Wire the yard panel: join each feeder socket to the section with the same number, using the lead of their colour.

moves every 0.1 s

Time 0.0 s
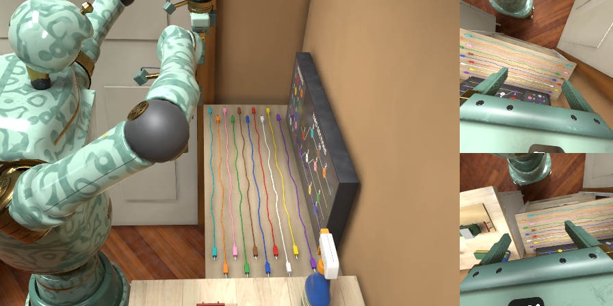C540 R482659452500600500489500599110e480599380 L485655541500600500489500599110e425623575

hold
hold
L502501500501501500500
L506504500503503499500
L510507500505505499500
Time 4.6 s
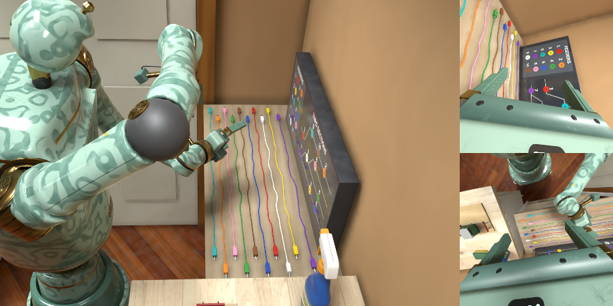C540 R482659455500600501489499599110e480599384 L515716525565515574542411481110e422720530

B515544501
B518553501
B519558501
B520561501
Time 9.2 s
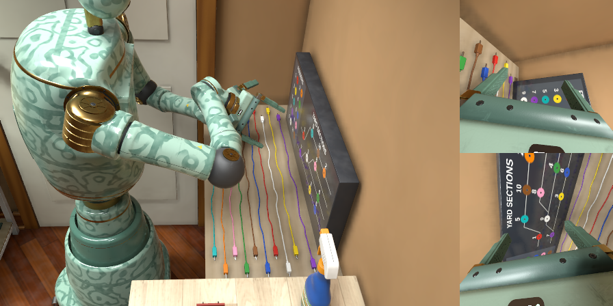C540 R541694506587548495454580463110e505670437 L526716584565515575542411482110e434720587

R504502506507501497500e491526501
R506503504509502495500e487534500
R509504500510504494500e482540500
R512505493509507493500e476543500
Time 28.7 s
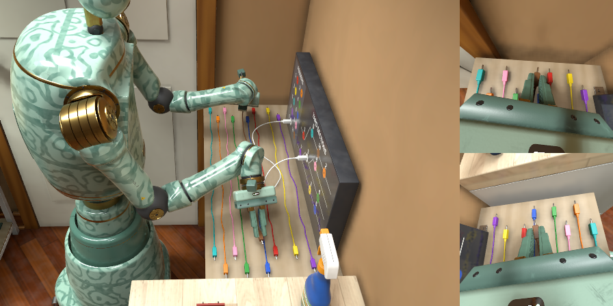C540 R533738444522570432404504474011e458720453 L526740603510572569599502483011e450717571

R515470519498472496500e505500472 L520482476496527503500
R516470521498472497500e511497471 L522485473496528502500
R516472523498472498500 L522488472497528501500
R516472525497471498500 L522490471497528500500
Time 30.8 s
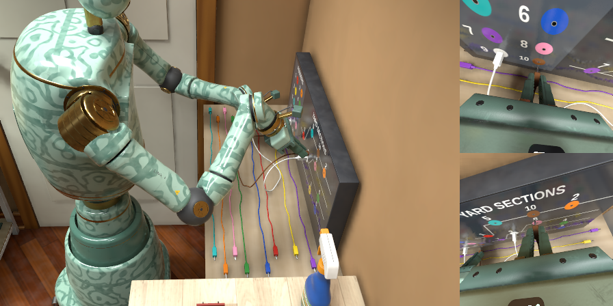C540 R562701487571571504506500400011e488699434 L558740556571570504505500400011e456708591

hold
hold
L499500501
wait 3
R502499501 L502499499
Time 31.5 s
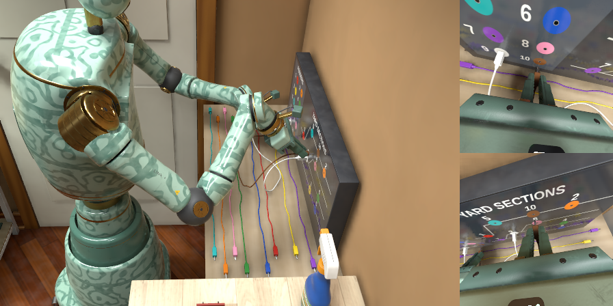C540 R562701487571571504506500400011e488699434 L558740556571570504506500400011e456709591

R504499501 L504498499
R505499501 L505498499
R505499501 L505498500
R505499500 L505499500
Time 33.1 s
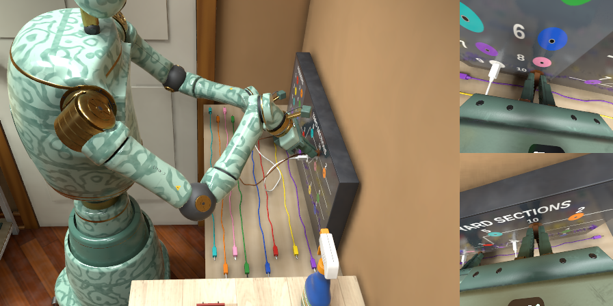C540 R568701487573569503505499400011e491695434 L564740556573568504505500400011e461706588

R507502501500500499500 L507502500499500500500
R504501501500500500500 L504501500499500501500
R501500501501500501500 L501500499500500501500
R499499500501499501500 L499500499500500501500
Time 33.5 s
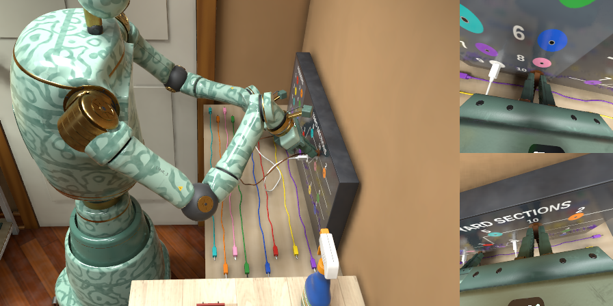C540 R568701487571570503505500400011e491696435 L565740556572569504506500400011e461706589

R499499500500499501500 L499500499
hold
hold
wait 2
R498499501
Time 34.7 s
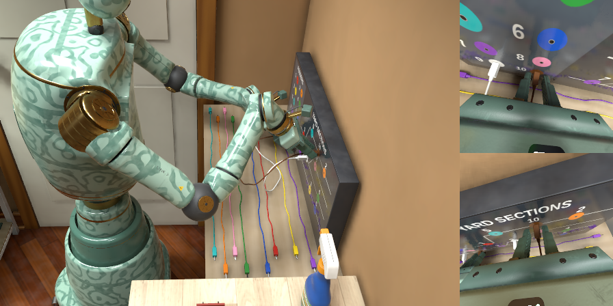C540 R568701487571570503505499400024e491696435 L564740556571570504506499400024e461706589

hold
R495498499 L496498501
R487495498 L489495500501500499500
R476494494499503499500 L479492501500500500500
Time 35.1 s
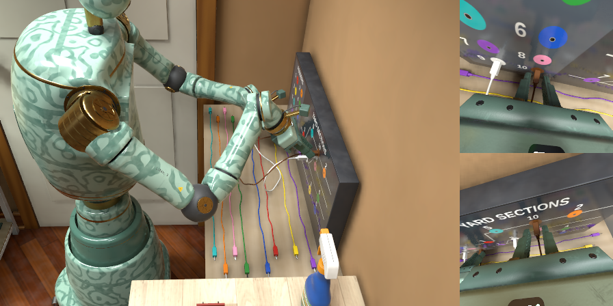C540 R566700487571570503505499400024e490697434 L562739556572570504506500400024e459707590

R468497488499507499500 L470491505499499502500
R465504480499514498500 L466493514498498505500
R468512472498522496500 L466496522496496507500e478505515
R472519467498528495500 L469498529496492509500
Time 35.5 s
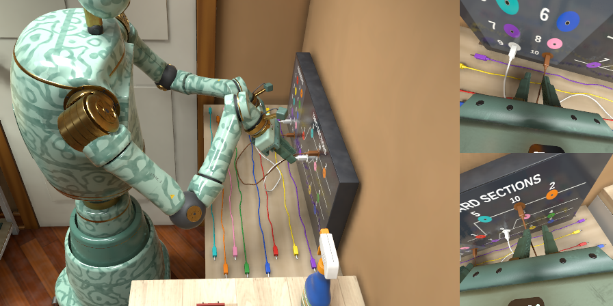C540 R552701480573567489487498401024e482705435 L549736561567574504509497400024e451709596

R474522465499530496500 L471500533497488509500
R475524464500530497500 L472500535498483508500
R475524465501530497500 L473500535500480506500
R475526466501530498500 L473501535502476505500
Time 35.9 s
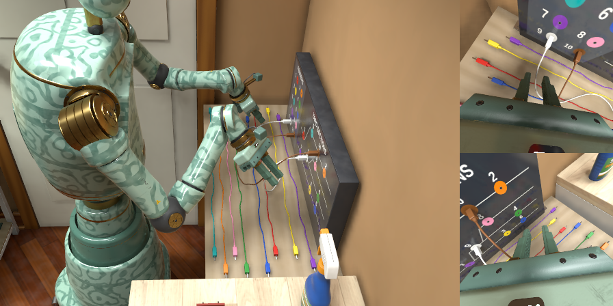C540 R541710465566564459447500415024e469715440 L538737576557581515531496405024e444711600

R475526468501529499500 L473501533504474504500
R481521476501522499500 L478501525504478503500
R490510488501511500500 L489500512503488501500
R497503496500504500503e501500499 L497500504501496500503
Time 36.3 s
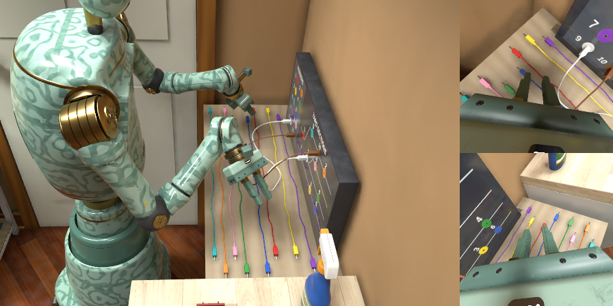C540 R534718456552564443425503434024e460719445 L530737586547582533556501417024e441714596

R493507494500508500500e496502503 L493500508502491500500
R486515485502516500500e484506514 L484500517504480500500
R481520481503520501500e477507522 L478501521506473500500
R480520481503520501500e480505521 L477501521506472499500
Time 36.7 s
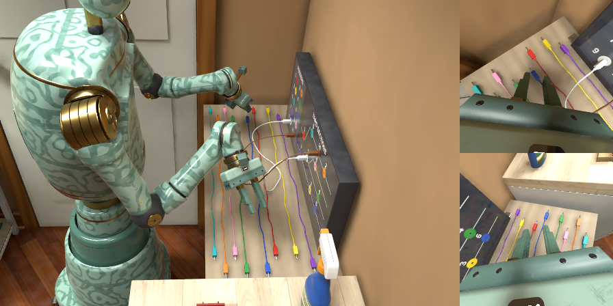C540 R529723451540565436414504449027e455721449 L524737592537580546574504433027e439717590

R481520483502519502500 L478501519506472498500
R482520485502519502500 L478502517506471498500
R484519486502518502500 L479503515506471497500
R485518488503517502500 L480503514506471496500
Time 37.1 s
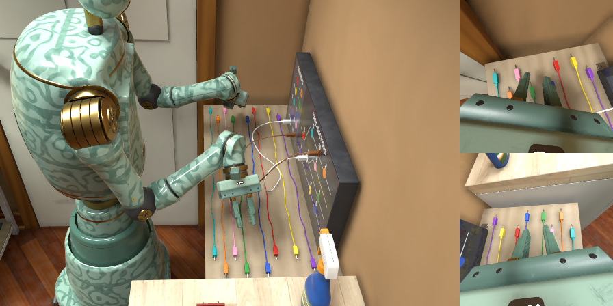C540 R521732444520568430403503475027e449722456 L516738599517575564595505468027e439720579

R485519488503515503500 L480505514505473495500
R485521489502513503500e496501502 L480508514504475496500
R488522491501509502500e495502496 L483511512503482497500
R492521493e493502495 L488513508
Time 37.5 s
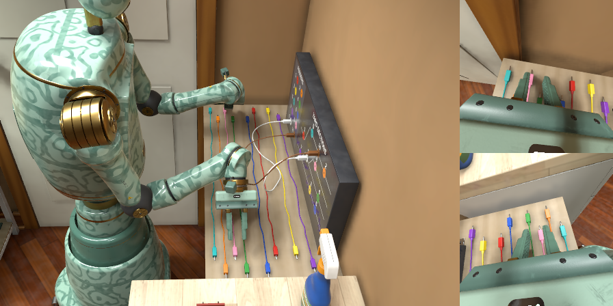C540 R515741440505571429400500493027e447722458 L508742605498571570600500503027e439721572

R495514497500502500500 L493510505
R498505499 L497505502500500500500
hold
hold
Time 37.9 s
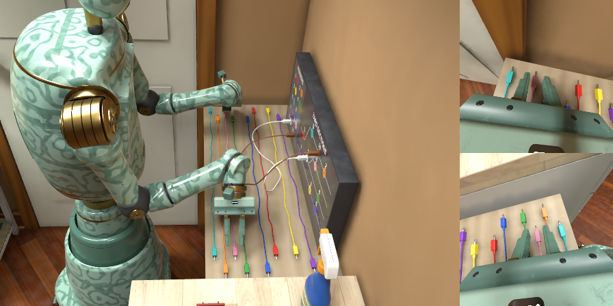C540 R514744439503570429400500495027e446723457 L507745606497571570600500504027e437722573

hold
hold
hold
R501500500
hold
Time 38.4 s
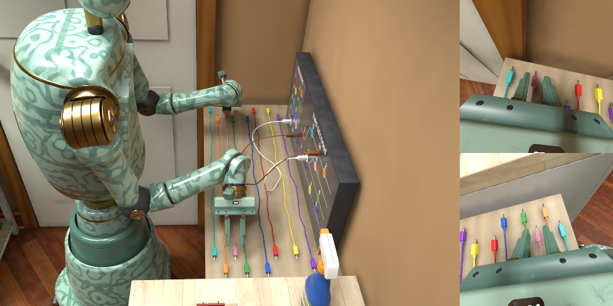C540 R515744439504571429400500495027e446723457 L507745606497571570600500504027e438722573

hold
hold
R499506500500498500495 L500506501500500500495
R500512501 L499512501501499500500
R500515501500498500500 L499514501
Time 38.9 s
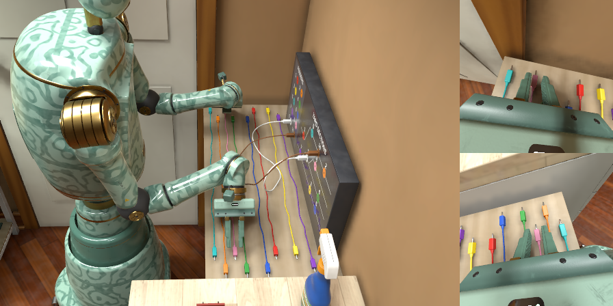C540 R515747439505570429400500493022e445723456 L507747607497571571600500505022e437722574

R500515500 L500514501
R499512500501499500500 L500511501
R500508500 L499508501
L499504500
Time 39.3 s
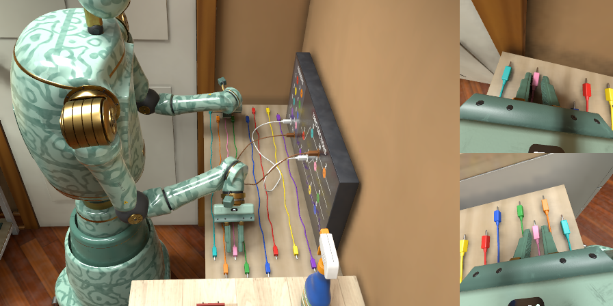C540 R515752439506571430400500492022e445723453 L507752607496570571600500505022e437722575

R500501500
R500501500500500500478 L500501499499500500478
hold
R500501500
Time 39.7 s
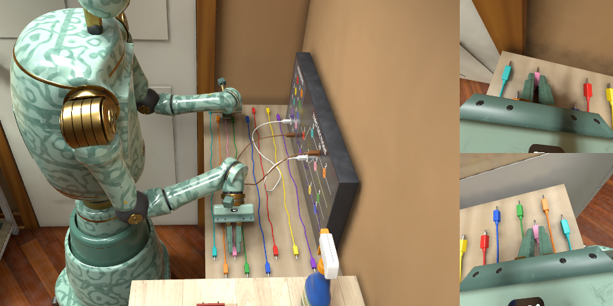C540 R515752439506571429400500492011e445723453 L507752607497571571600500505011e437722575

hold
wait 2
R501491501 L502491499500500500500
R503481503501498499500 L505482496500501501500
R509472507504493496500 L512475491498507503500
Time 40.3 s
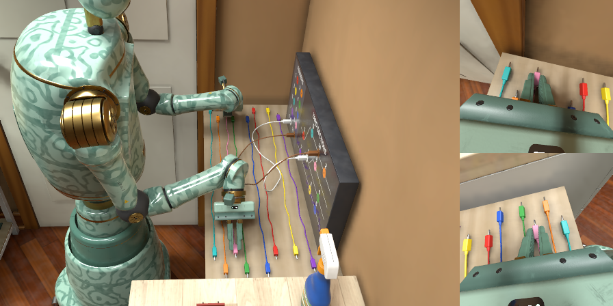C540 R515749440507571430400500491011e445723455 L508749606497571571600500504011e438721574

R514470511508487493500 L518476486496514505500
R519472514511483490500 L523480483495521506500
R521476516513480489500 L526484481494524506500
R521479518513478488500 L526488479493525505500
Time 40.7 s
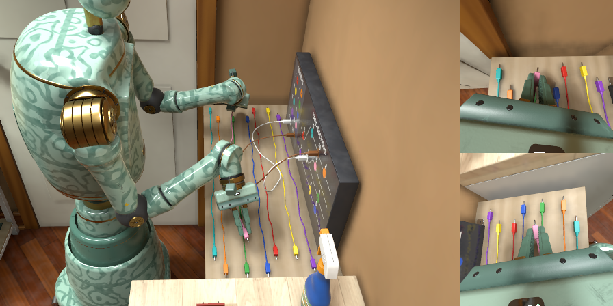C540 R523738445530578445406516470011e446724449 L516740599509575565597508477011e443720574

R522480520514478488500e506499463 L526490478493525504500
R522482521514478488500 L525492478494525502500
R523482522515478488500 L526493477494525500500
R522483523515478488500 L525493476494525499500
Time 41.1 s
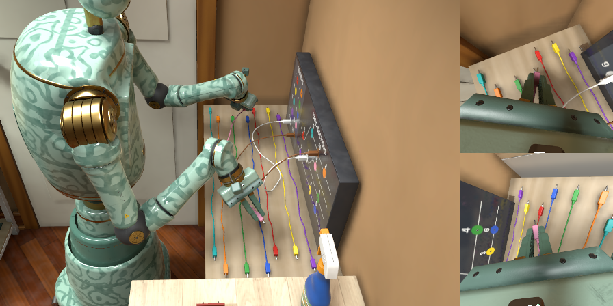C540 R532730454557578475424539448011e449722433 L527737590528581552582508443011e446717580

R521483524514478488500 L524492475495525498500
R520484524514477488500 L523493475496524497500
R520484525515477488500 L523492475497524496500
R520484525515477488500 L522492474497524494500
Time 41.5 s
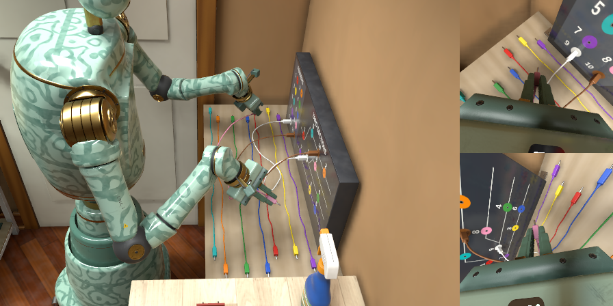C540 R541723464572569511452561437011e452717417 L537734579546582534557502418011e449714587

R520484526515478488500 L521492473498525493500
R519485527515478488500 L520493473500524492500
R518485527515478488500 L521492472502524492500
R518485528514479488500e515487488 L520493470503523492500
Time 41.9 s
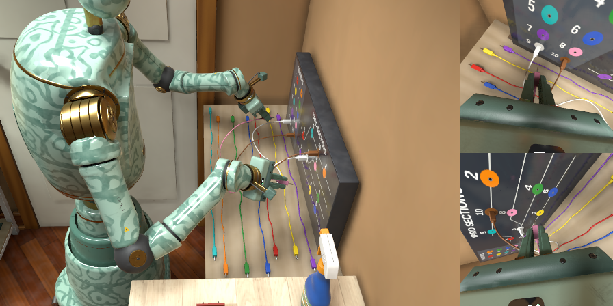C540 R549717476572550548483579441011e456710406 L545731567563576515525498403011e451710595

R518486528513482489500 L520493470503520492500
R519489523508489493500 L521496476502512494500
R521493516 L522498484500505497500
R519497510 L519498492
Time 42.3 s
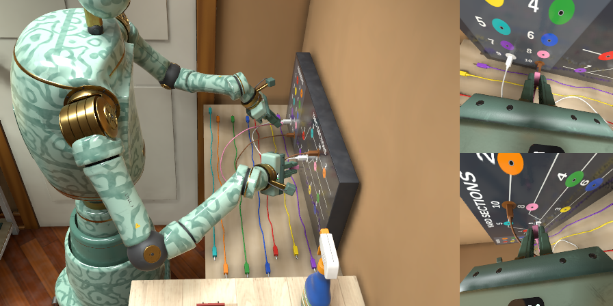C540 R557713486567536565502586450011e465707407 L554729557571571505506500400011e457707594

R516500504 L515499498
R508500501 L508499500
hold
hold
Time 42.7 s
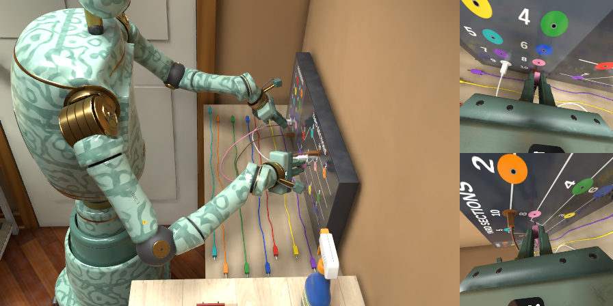C540 R562713487567536565502586450011e468706409 L558729556571570504506500400011e460705593

hold
hold
R502501500 L501501501
R505502500 L503501501
R506501500 L505500500
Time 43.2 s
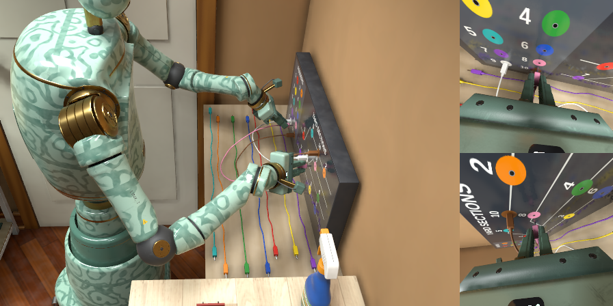C540 R563713487567536565502586450011e469706409 L559729556571570504506500400011e460705593

R506500500 L505499500
R505499500 L505499500
R505499501 L505499500
R507500501 L506499500
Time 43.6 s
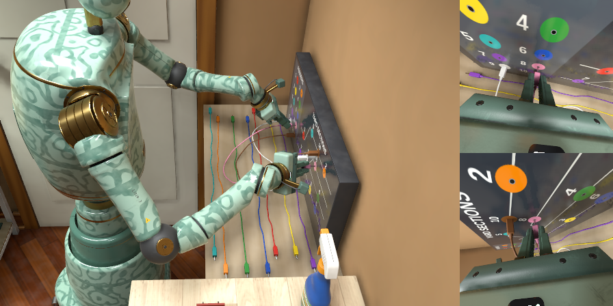C540 R565714487567536565502586450011e471705410 L561729556571570504506500400011e462704592

R507500500 L507500501
R506499500
hold
hold
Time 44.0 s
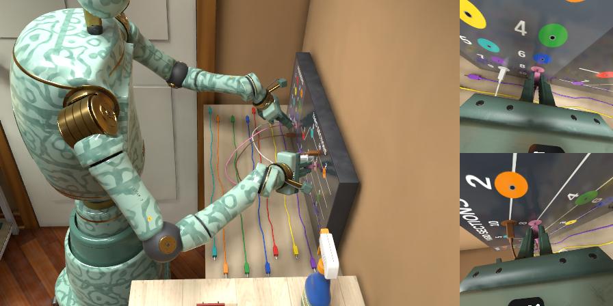C540 R567714487567537565502586450011e472704411 L563729556571570504506500400011e463704591

hold
R506500501501501499500 L506501501500500499500
R510501502501502499500 L511502501500500498500
R513501503500503498500 L513503501501500497500
R515501504500503498500 L514504502501500497500
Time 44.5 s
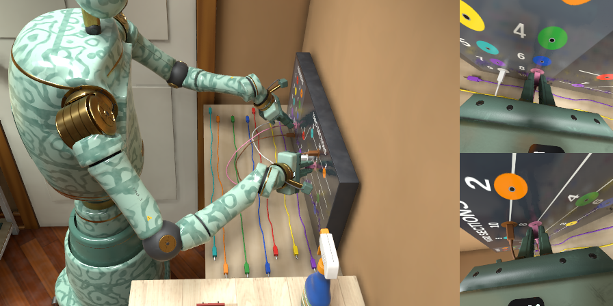C540 R568714487568536564502586450011e473704412 L564729556572569505506500400011e464703591

R513501504 L512504501
R511501504e501504510
R508501503501501500500e500503506 L507503501499500499500
R504500502501500500500e500501501 L504502500499500500500
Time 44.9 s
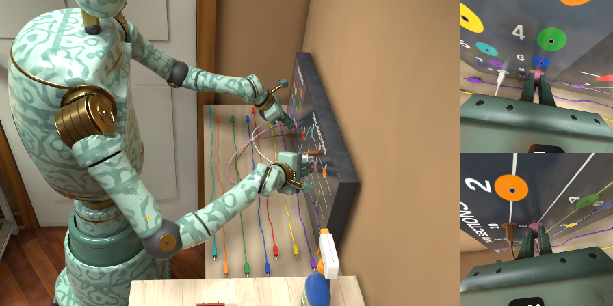C540 R568714487568536564502586450011e472705413 L564729556573569505506501400011e464703591

R501500501500499501500 L501501500499500502500
R499500500500499501500 L499500500
L499500500
L499500500500500501500
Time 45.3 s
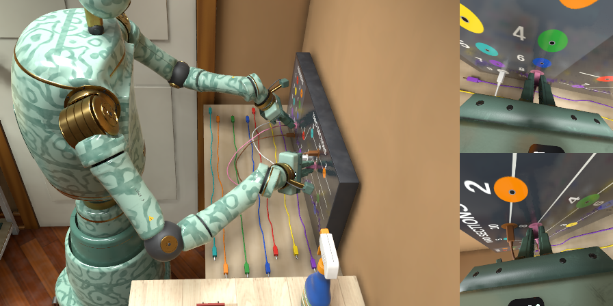C540 R568714487567536565502587450011e472705412 L564729556572570504506500400011e464703591

hold
hold
R499500500500499500513 L499500500500500500513
hold
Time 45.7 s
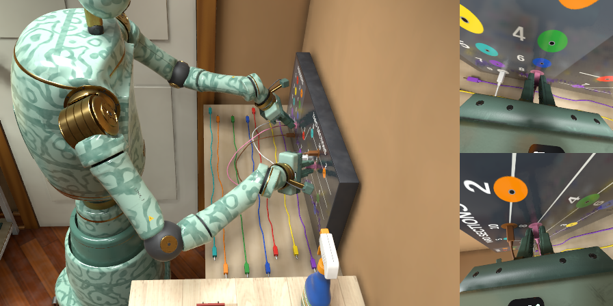C540 R568714487567536565502587450024e472705412 L564729556571570504506500400016e464703591

hold
hold
R499499499 L498499500
R492497496 L491496500
R483496493500501501500 L482493501500499500500
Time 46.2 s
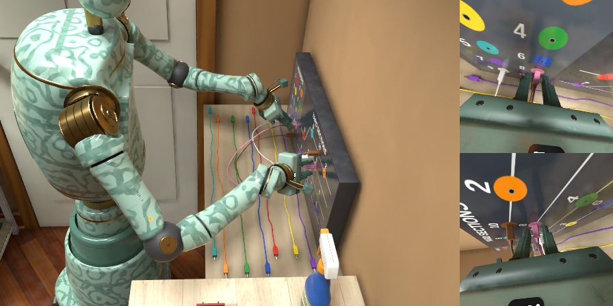C540 R567714486567536565502587450024e471704410 L563728556571570504506500400024e463704592

R475498488497504502500 L474493506500493500500
R472501482493508504500e477510493 L470496513500487500500
R478506477488514507500e481511501 L475500522501479500500
R486510473484518510500e490510508 L482504529501473500500e489515481
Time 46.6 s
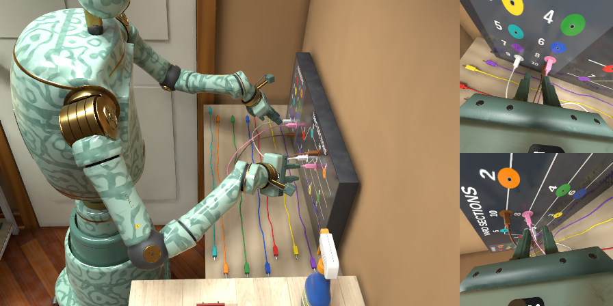C540 R556714480571546553491581443024e463708407 L552727562569570517523500403024e456708592

R493513471482520511500e499508513 L488507532500471500500
R495516469482520511500e504507516 L491509533500470500500
R497516470482520511500 L492508533501470500500
R498516471481520511509 L492508533501471500503
